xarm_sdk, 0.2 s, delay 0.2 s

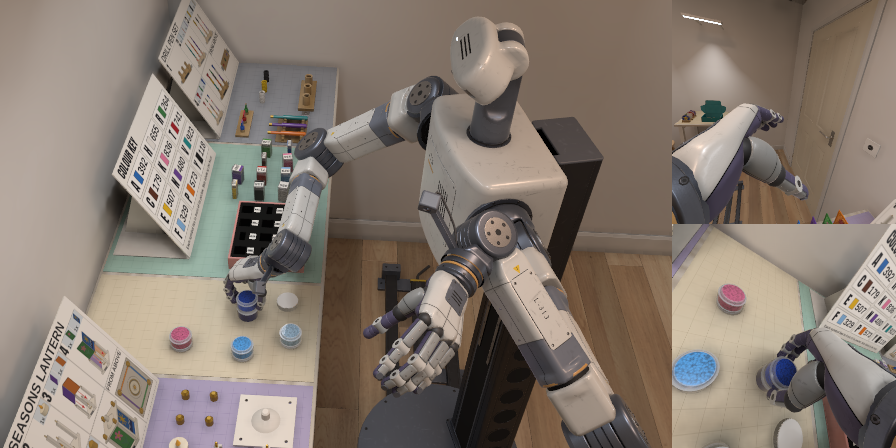R 497 -129 853, 0 0 -100, 81 -59 0, 47, tips 16 14 124, 24 75 125, 6 76 125, -10 43 56, -22 42 51. L 374 466 1403, 81 18 -56, -10 -90 -43, 96, tips 15 12 123, 21 -106 124, 4 -106 125, -13 -107 122, -28 -104 102. Base. Camera 574 1041 2192, -17 -71 -69, -98 20 3
right.set_servo_cartesian([497.2, -128.5, 853.0, -179.9, -0.1, 53.9])
right.set_gripper_position(414)
right.move_thumb(15.6, 14.2, 124.3)
right.move_index(24.4, 75.4, 125.3)
right.move_middle(6.1, 76.4, 125.3)
right.move_ring(-10.2, 42.5, 55.9)
right.move_little(-21.9, 41.7, 51.1)
left.set_servo_cartesian([374.4, 465.8, 1402.5, -142.5, -45.4, -34.9])
left.set_gripper_position(850)
left.move_thumb(15.0, 12.0, 123.1)
left.move_index(21.1, -105.6, 124.2)
left.move_middle(4.0, -106.2, 125.3)
left.move_ring(-12.6, -106.9, 121.5)
left.move_little(-28.2, -104.4, 102.2)
base.move(0.0, 0.0, 0.0)

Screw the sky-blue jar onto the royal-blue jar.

right.set_servo_cartesian([497.4, -122.6, 874.3, -179.9, 0.0, 61.6])
right.set_gripper_position(624)
right.move_thumb(15.5, 4.2, 124.5)
right.move_index(23.4, 89.1, 125.4)
right.move_middle(6.1, 88.6, 125.5)
right.move_ring(-10.1, 40.1, 62.0)
right.move_little(-21.5, 39.8, 56.3)
left.set_servo_cartesian([374.0, 465.6, 1402.7, -142.4, -45.4, -34.9])
base.move(0.0, 0.1, 0.0)
